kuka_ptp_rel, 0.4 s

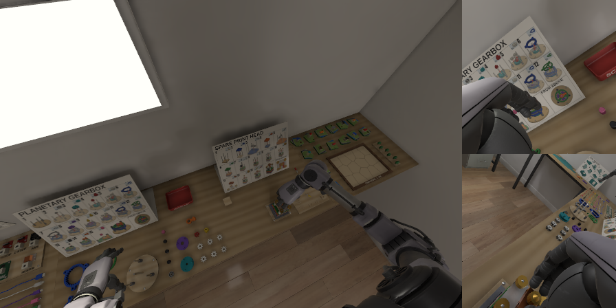R joints -15 45 110 80 -85 -85, 294 -360 132, 0 0 -100, -12 99 0, 20, tips 15 29 125, 22 65 125, 5 64 125, -11 40 66, -27 38 59. L joints -19 19 133 11 -76 13, 369 320 220, 0 0 -100, -100 0 0, 96, tips 15 12 123, 26 -105 124, 5 -106 125, -16 -106 122, -40 -102 103. Torso joints 711. Base. Head -28 58. Camera 221 -32 910, 47 -25 -85, -47 -88 0

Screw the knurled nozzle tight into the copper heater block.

R: GRIP(9.7)
R: SET_thumb({thumb_x 0.1, thumb_y 6.5, thumb_z 0.0})
R: SET_index({index_x 0.4, index_y -4.0, index_z 0.0})
R: SET_middle({middle_x 0.0, middle_y -5.0, middle_z 0.0})
